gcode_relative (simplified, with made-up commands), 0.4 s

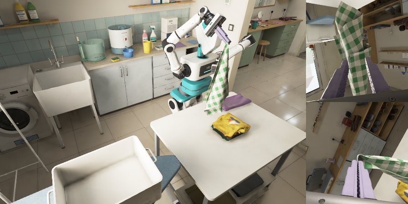R 463 -280 647, 88 -15 -45, -48 -24 -85, 2. L 384 -159 339, 62 -78 -12, 78 62 0, 39. Base. Camera 1058 -1193 952, -68 45 -57, 57 82 -3

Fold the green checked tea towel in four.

T1 G91 G1 X13.7 Y-6.9 Z1.2 A0.0 B0.0 C0.0 S0.7
T2 G91 G1 X6.2 Y-51.4 Z9.7 A-0.7 B-0.5 C10.2 S39.4
